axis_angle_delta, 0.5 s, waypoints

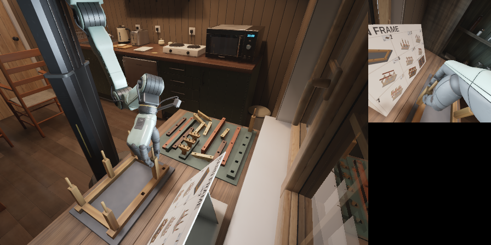R 412 -532 134, 15 -8 -98, -43 -90 1, 5, tips 20 38 148, 21 71 150, 8 54 76, -13 45 71. Base. Camera 533 -960 594, -1 82 -57, 100 1 -2

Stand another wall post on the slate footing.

position: -5.3 -3.6 -2.7; rotation: 0.01 0.02 -1.00 6.2; gripper: 0.0; thumb: 0.2 1.9 -0.6; index: 0.3 -1.7 -0.6; middle: 0.0 0.0 0.0; ring: 0.0 0.0 0.0
base: 0.0 0.0 0.0
